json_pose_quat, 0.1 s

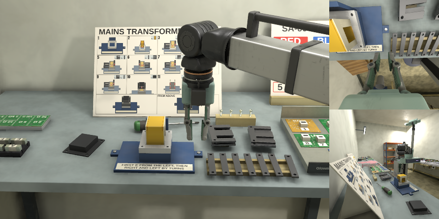R 539 -476 99, 0 0 -100, -100 0 0, 21. Base. Camera 566 285 505, 6 -91 -41, -100 -6 -2
{"arm": {"position": [0.539, -0.476, 0.099], "rotation": [0.000, -0.707, 0.707, 0.000], "gripper": 0.021}, "base": [0.000, 0.000, 0.000]}

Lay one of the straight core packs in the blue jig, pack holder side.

{"arm": {"position": [0.506, -0.434, 0.053], "rotation": [0.000, -0.707, 0.707, 0.001]}}
